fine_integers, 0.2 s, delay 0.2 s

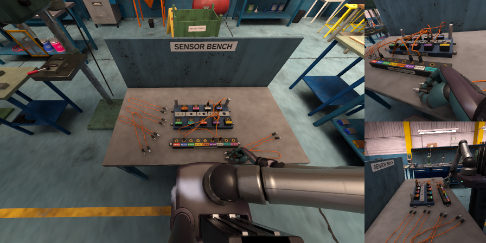R 224 -141 37, -3 71 -71, 100 5 0, 3, tips 15 34 124, 16 60 125, 7 45 63, -10 43 56, -22 42 51. Base. Head 0 57. Camera 10 152 763, 54 0 -84, 0 -100 0
22401,-14100,3722,-17123,-17955,-7113,280,1520,3450,12352,1567,5969,12488,684,4489,6320,-983,4280,5630,-2197,4160,5143,0,0,0,0,10002

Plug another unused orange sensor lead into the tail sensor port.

22554,-14242,5471,-17174,-18086,-6969,0,1536,4032,12171,1664,5271,12295,677,4435,6294,-1017,4357,5547,-2166,4157,5168,-8,-19,0,0,10002
